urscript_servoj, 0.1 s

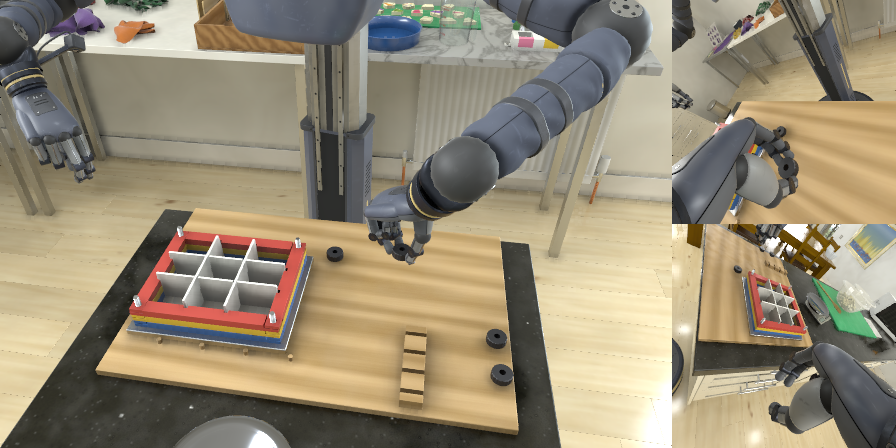R joints 21 62 -29 114 84 -64 -34, 441 -247 145, 0 1 -100, 42 91 1, 28, tips 14 25 124, 24 68 126, 7 68 125, -10 40 66, -22 39 59. L joints 54 65 -70 95 111 -82 -99, 407 311 112, 0 1 -100, 52 85 1, 19, tips 14 -29 124, 24 -63 126, 6 -63 125, -10 -43 56, -22 -42 51. Torso joints 873. Base. Camera 994 454 635, -72 -30 -62, -37 93 -2
servoj([0.3743, 1.0811, -0.5143, 1.9885, 1.4652, -1.1121, -0.5902]) # right
rq_move(181) # right
set_thumb([0.014, 0.025, 0.124]) # right
set_index([0.024, 0.068, 0.126]) # right
set_middle([0.007, 0.068, 0.125]) # right
set_ring([-0.010, 0.040, 0.066]) # right
set_little([-0.022, 0.039, 0.059]) # right
servoj([0.9441, 1.1398, -1.2299, 1.6514, 1.9409, -1.4380, -1.7333]) # left
rq_move(205) # left
set_thumb([0.014, -0.029, 0.124]) # left
set_index([0.024, -0.063, 0.126]) # left
set_middle([0.006, -0.063, 0.125]) # left
set_ring([-0.010, -0.043, 0.056]) # left
set_little([-0.022, -0.042, 0.051]) # left
set_torso([0.873])
set_base([0.000, 0.000, 0.0000])

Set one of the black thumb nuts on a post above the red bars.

servoj([0.3741, 1.0812, -0.5142, 1.9878, 1.4654, -1.1117, -0.5911]) # right
set_thumb([0.015, 0.024, 0.124]) # right
set_little([-0.021, 0.039, 0.059]) # right
servoj([0.9044, 1.1098, -1.2166, 1.7932, 1.8720, -1.1742, -1.3295]) # left
rq_move(244) # left
set_thumb([0.018, -0.056, 0.114]) # left
set_index([0.021, -0.048, 0.120]) # left
set_middle([0.005, -0.051, 0.120]) # left
set_little([-0.021, -0.041, 0.052]) # left
set_base([0.000, 0.000, -0.0003])
